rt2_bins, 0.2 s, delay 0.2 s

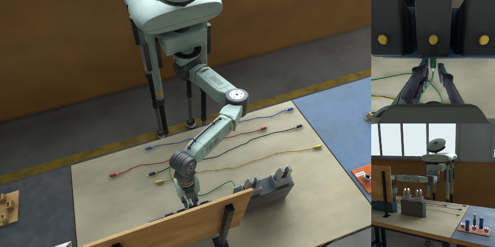R 812 -237 65, 19 -1 -98, -7 -100 0, 22. Base. Camera 1176 -351 1099, -57 19 -80, 37 93 -4

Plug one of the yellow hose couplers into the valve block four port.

0 119 127 141 128 127 124 183 128 128 128
